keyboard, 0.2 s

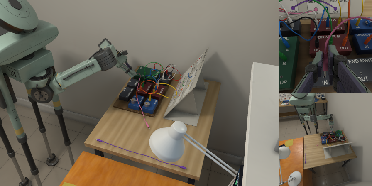R -41 946 1414, 70 61 -36, -44 -2 -90, 9. Base. Camera 1059, 0 61 79, 100 0 0

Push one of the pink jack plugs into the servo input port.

> d7 f16 s2 x9
